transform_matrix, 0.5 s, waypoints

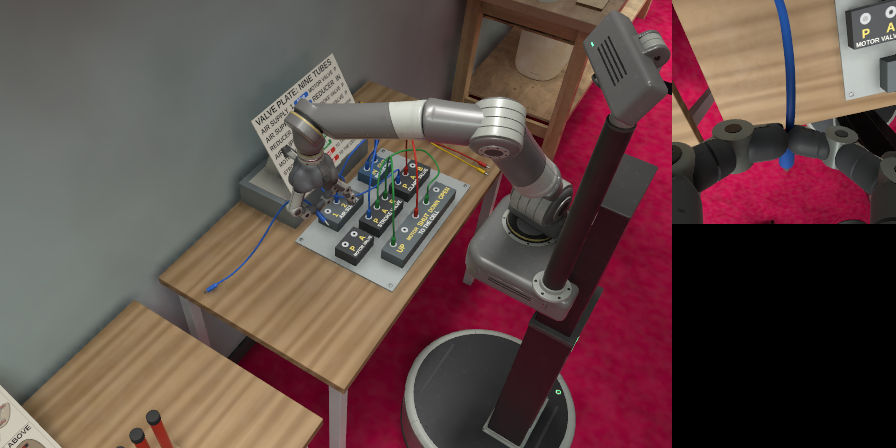R 502 332 1206, -2 -2 -100, -25 -97 2, 0, tips 0 -9 158, 30 98 175, 0 12 161, -30 94 176. Base. Camera -166 1181 2344, 39 -55 -74, -81 -58 0
matrix: 0.969 -0.248 -0.018 0.502 -0.249 -0.968 -0.020 0.332 -0.013 0.024 -1.000 1.206; gripper: 0.000; thumb: 0.000 -0.009 0.158; index: 0.030 0.098 0.175; middle: 0.000 0.012 0.161; ring: -0.030 0.094 0.176
base: 0.000 0.000 0.000

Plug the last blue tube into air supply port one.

matrix: 0.913 -0.271 0.306 0.586 -0.252 -0.962 -0.100 0.212 0.322 0.014 -0.947 1.215; thumb: 0.000 0.008 0.146; index: 0.030 0.095 0.176; middle: 0.000 -0.017 0.140; ring: -0.030 0.094 0.177
